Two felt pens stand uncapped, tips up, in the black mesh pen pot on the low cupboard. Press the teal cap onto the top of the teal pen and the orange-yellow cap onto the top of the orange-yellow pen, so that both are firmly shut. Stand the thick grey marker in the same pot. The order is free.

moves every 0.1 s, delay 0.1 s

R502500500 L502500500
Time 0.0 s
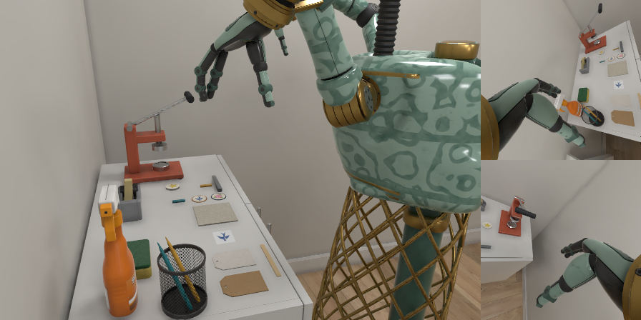C521 R521527551500600500414500550081t513490603i518589604m503590605e594501550 L496527380500600500586500450081t513510603i518411604m503411605e525489417

Lm500501500
Li498500500m500516499
Li496500500m500537488
Li496500500m501547468
Li497500500m502536463
Lm501517472
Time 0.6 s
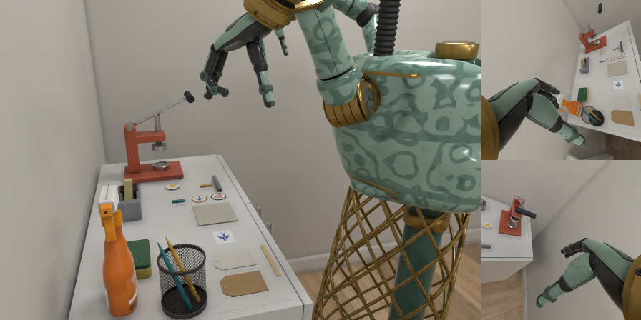C521 R521527551500600500414500550081t513490603i518589604m503590605e593501550 L496527380500600500586500450063t513510603i514411604m504459578e525489417

hold
Lm500502494
Lt500499500m500500496
L500502504500501500500t500492501i499508501
L497506510500502500500t500489498i500511497
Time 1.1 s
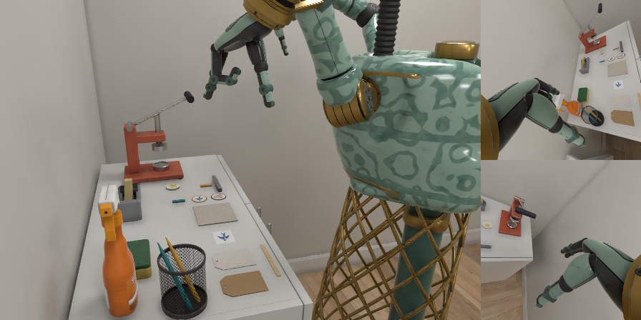C521 R521527551500600500413500550081t513490603i518589604m503590605e593501550 L496528380500600500586500449058t513508604i513413604m505463563e524489417

L493512518500504500500t500486492i500513491
L490519527500506500500t500487487i500512487
L486526536500508501500t500490489i500510490
L483531543500509501500t500490493i500510495
L481533546500510500500t500490497i501510498
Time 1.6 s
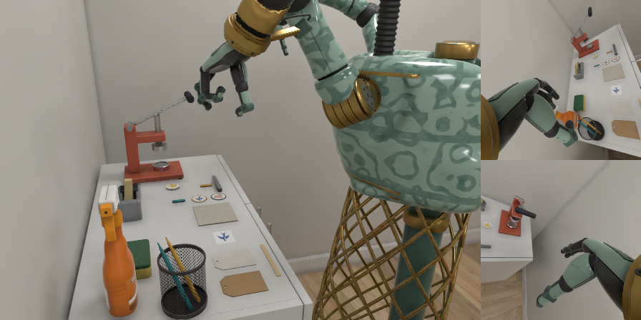C521 R521527551500600500414500550081t513490603i518589604m503590605e593501550 L490538394500600500580500441030t513490592i513432592m505463563e520491427

L481533546500510500500t501490499i501512500
L481534546501510500500t501495499i501502499
L481534546501510500500t501491497i501508496m501500498
L481534545501510501500t500498500i500503500m501500500
L481533546501510501500t500498500i500504500
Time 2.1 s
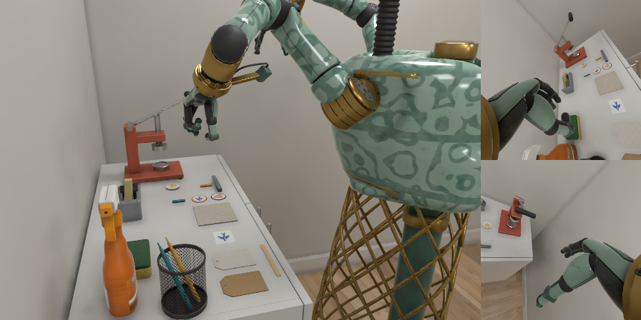C521 R521527551500600500414500550081t513490603i518589604m503590605e594501550 L478557420501600499568499426012t514478589i515444590m505463562e515498445

L480533546500510501500t501493498i502511497m500500498
L480533546500510501500t500499500i500501500m499500500
L480534546501510501500t501493498i501507498m500500499
L480534546501511501500t500503502i499494503m500500502
R501500499 L479533546501511501500
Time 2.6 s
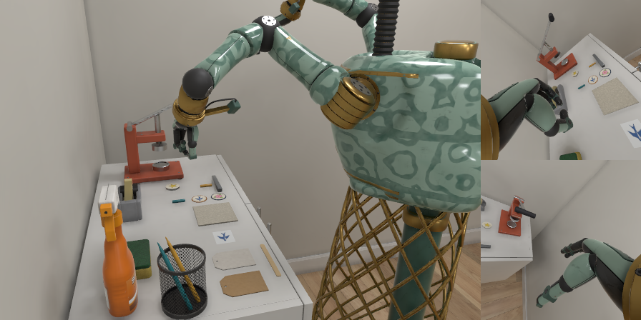C521 R521527551500600500414500550081t513490603i518589604m503590605e594501550 L467576445501600499552498415003t515473589i516451589m505463561e512510458

L479533546501510501500
L480533546501510501500
L480533545502510501500
L482532540502509502500
L486531532501508502500
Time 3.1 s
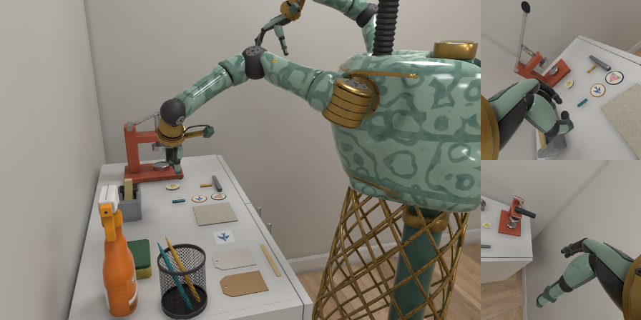C521 R521527551500600499414500550081t513490603i518589604m503590605e594501550 L455597472501600499533498406009t514476591i515445592m505463563e506528462

L490528522501506501500
L495523512501504501500
L498517505501503501500
L499511501
L500506499501501501500
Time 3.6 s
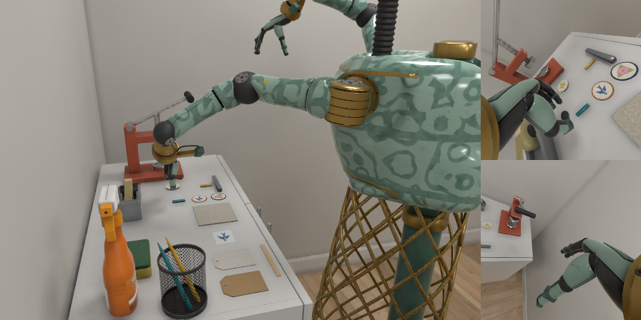C521 R521527551500600499413500550081t513490603i518589604m503590605e594501550 L451609479501600499526499403009t514476591i515445592m505463563e502538460

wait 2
L502499499
hold
L502500499
L504503499
L508508500
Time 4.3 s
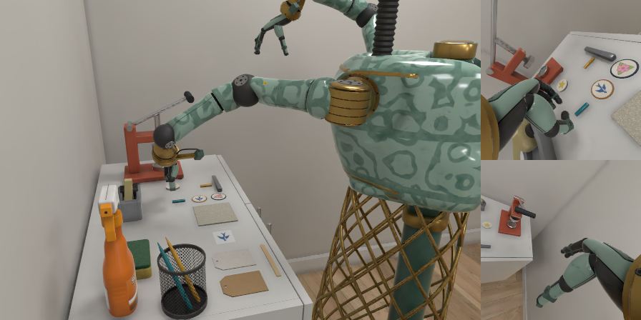C521 R521527551500600499413500550081t513490603i518589604m503590605e594501550 L451610479500600500525500403009t514476591i515445592m505463563e502540459

L511513502
L513517503
L512518502
L508518501
L505514500
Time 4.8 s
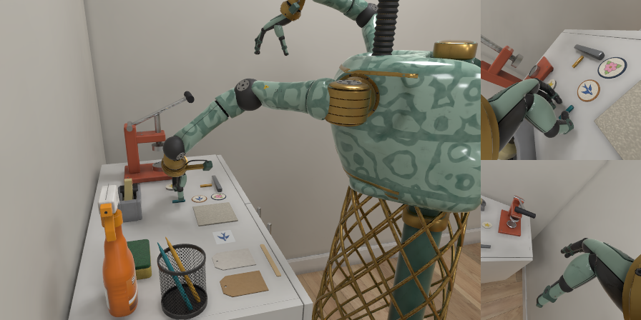C521 R521527551500600499414500550081t513490603i518589604m503590605e594501550 L456618480500600500525500403009t514476591i515445592m505463563e504543461

L503510499
L501506499
L501503498
hold
hold
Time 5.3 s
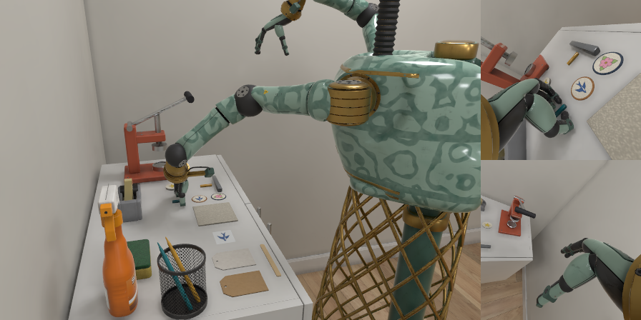C521 R521527551500600499413500550081t513490603i518589604m503590605e594501550 L457622481500600500525500403009t514476590i515446591m505463563e503546461

Li499499501
hold
hold
L501502498
L501501498
hold
hold
Lt500499500
Lt500495500i500504501
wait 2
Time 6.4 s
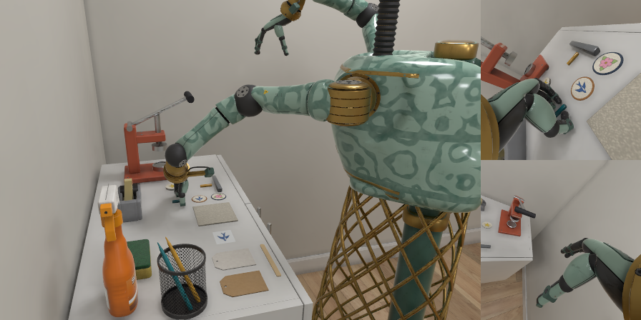C521 R521527551500600499414500550081t513490603i518589604m503590605e594501550 L457622481500600500525500403006t514474590i515447591m505463563e503546461

Li500504500
Li500504501
Lt500504500i500504501
Li500504501
Li500505500
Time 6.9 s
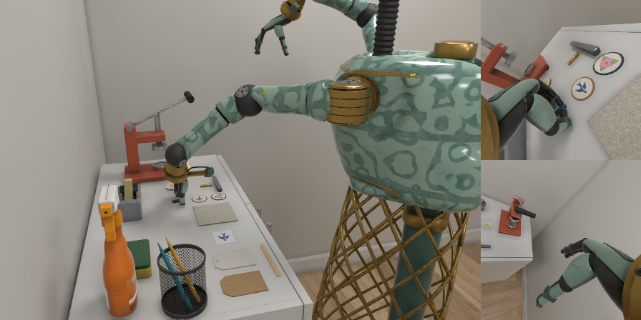C521 R521527551500600499414500550081t513490603i518589604m503590605e594501550 L457622481500600500525500403002t514472590i515452591m505463563e503546461

hold
Lt500498499i500501499m500500499
Lt501495498i501502498m500500497
Lt501494498
Li501503499m500500497
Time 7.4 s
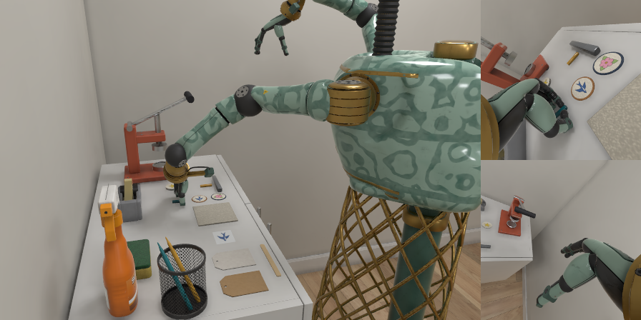C521 R521527551500600499413500550081t513490603i518589604m503590605e594501550 L457622481500600500525500403002t514474590i516456590m505463562e503546461

Lm500500497
L502499498
L502497498i500504499m500500497
L501494499t500496499
L501492499
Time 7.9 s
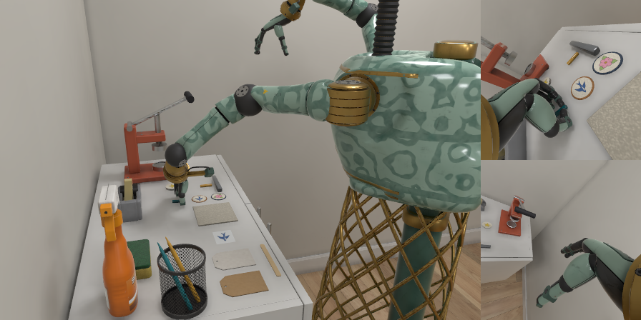C521 R521527551500600499414500550081t513490603i518589604m503590605e594501550 L457621481500600500525500403000t515472590i516456591m505463557e504545461

L502492499t500495499i500505498m500500498
L502493499
hold
Li501505497m500499498
hold
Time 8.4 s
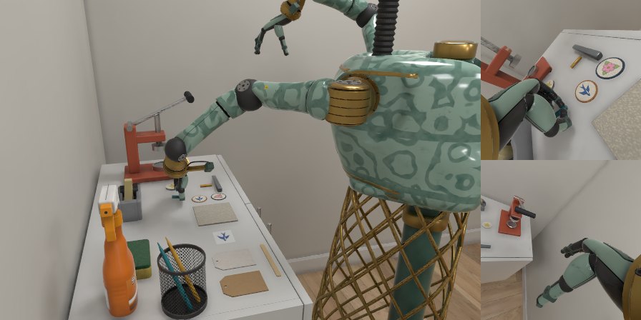C521 R521527551500600499414500550081t513490603i518589604m503590605e594501550 L457618481500600500525500403000t514472590i516456592m506463555e504543462

hold
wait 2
L502499498
L503499497
L503499498
hold
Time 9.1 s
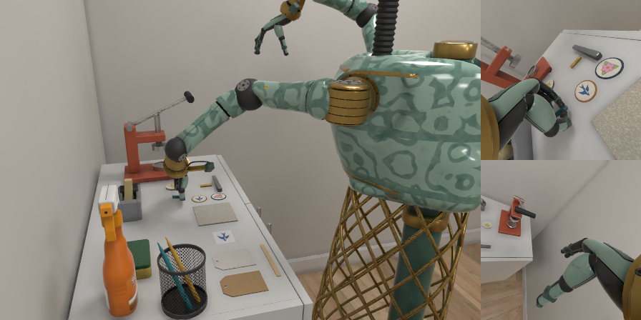C521 R521527551500600499413500550081t513490603i518589604m503590605e594501550 L457618480500600500525500403000t514472590i516456592m506462553e504543462

hold
L501496498501498500500
L501491496502496499500
L502487491504492498500
L501483484506487498500
L500481474508481497500e498485496
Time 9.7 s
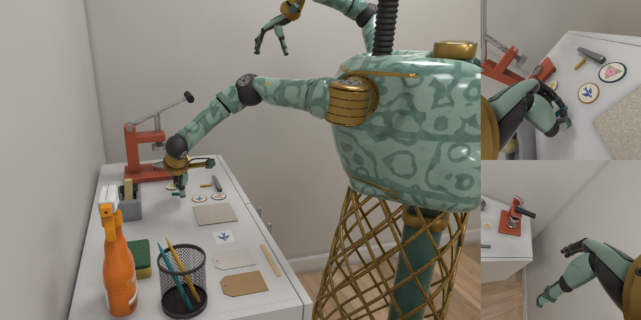C521 R521527551500600499413500550081t513490603i518589604m503590605e594501550 L457614479501600503532502405000t514472590i516456592m506462553e504539462

L500480465510477496500e495484491
L500482458513474495500e491486484
L501484455515473495500
L501485453515473496500
L500485453516473496500
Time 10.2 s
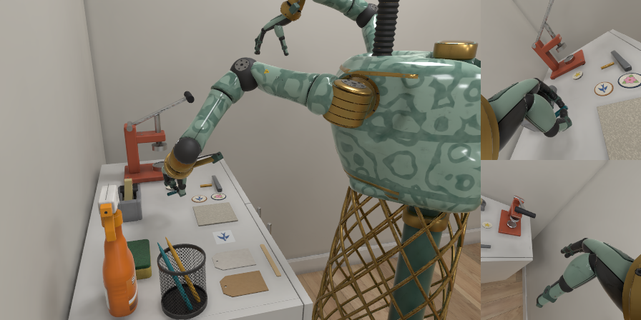C521 R521527551500600499413500550081t513490603i518589604m503590605e594501550 L457603458501596529574518435000t514472590i516456592m506462553e500528452

L501485454517473496500
L502485455518474497500
L502485455519475498500
L502485454519475499500
L502486455520475499500e497499465
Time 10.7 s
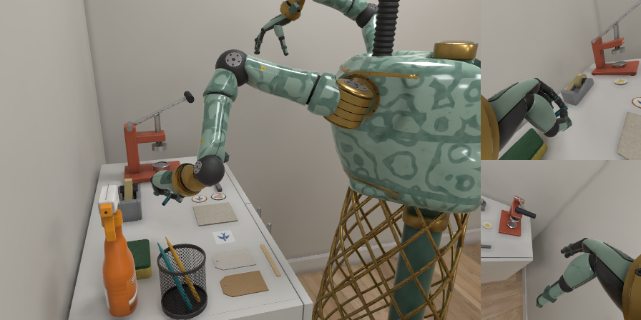C521 R521527551500600499413500550081t513490603i518589604m503590605e594501550 L457595436487583554594527482000t514472590i516456592m506462553e495525436

L502486456520475499500
L502486456520476500500
L503486457521476501500
L503485457521476501500
L503486458521476501500
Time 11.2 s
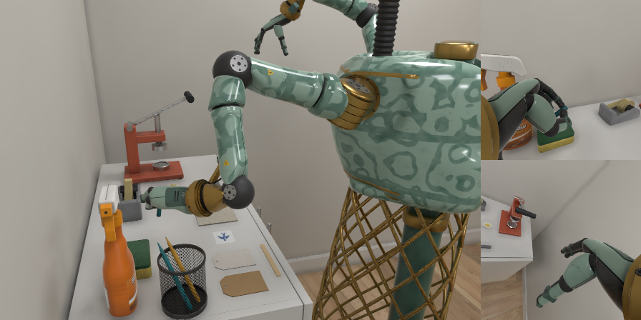C521 R521527551500600499413500550081t513490603i518589604m503590605e594501550 L457586409454555570588521542000t514472590i516456592m506462553e497523412

L503488461521477502500t501496499i501505496
L503490465519479502500
L503495473517482502500
L504501481514484502500
L504506489511488501500
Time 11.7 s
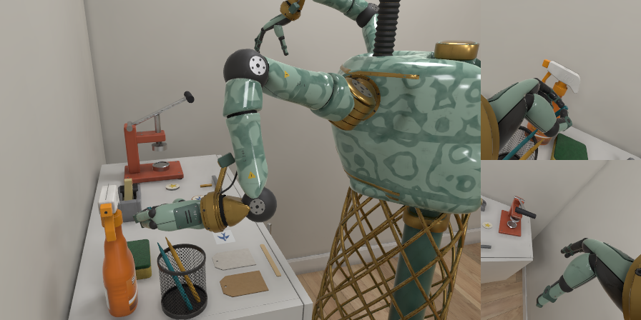C521 R521527551500600499413500550081t513490603i518589604m503590605e594501550 L457580391428530563566503575000t514472591i516457591m506462553e501522402

L505509495507492501500i501504498m500500501
L504507499504495501500
L503504500503497500500
L502502500
hold
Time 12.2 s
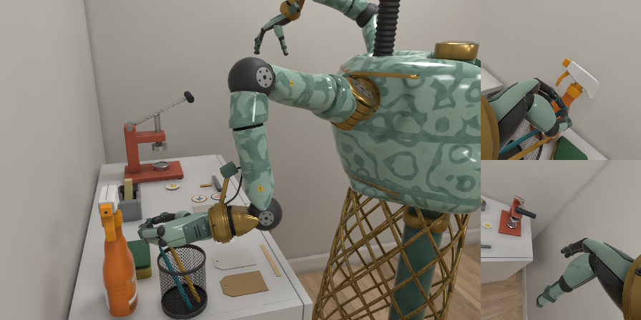C521 R521527551500600500413500550081t513490603i518589604m503590605e594501550 L458583387419521555555493584000t515472591i517458591m506462554e503524398

Lm500501501
hold
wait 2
L502499501
L502499502
hold
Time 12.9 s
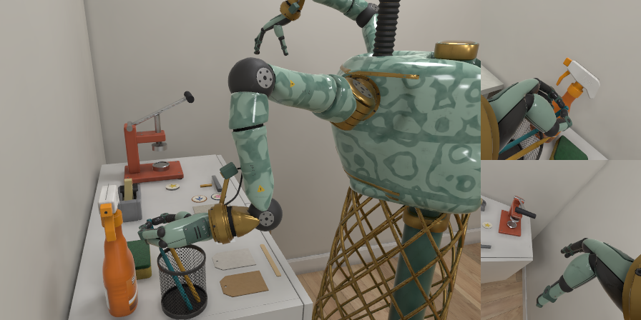C521 R521527551500600500414500550081t513490603i518589604m503590605e594501550 L458583387419521555555493584000t515472591i517458591m506463555e503525398

hold
hold
L502501500502499499500
L504502500503498498500i500503499
L504502500502499499500
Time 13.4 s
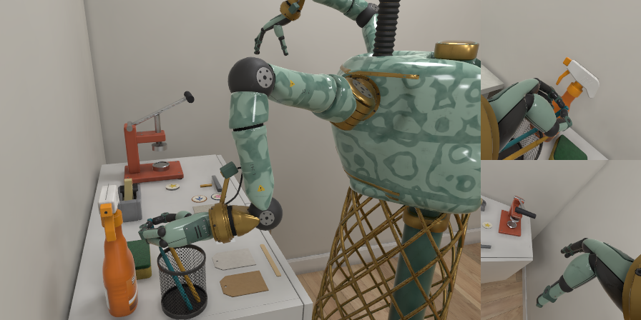C521 R521527551500600500414500550081t513490603i518589604m503590605e594501550 L458584388419521554554492584000t515472591i517458591m506463555e503524398

L503502500501500500500
hold
hold
hold
L502500501500500502500
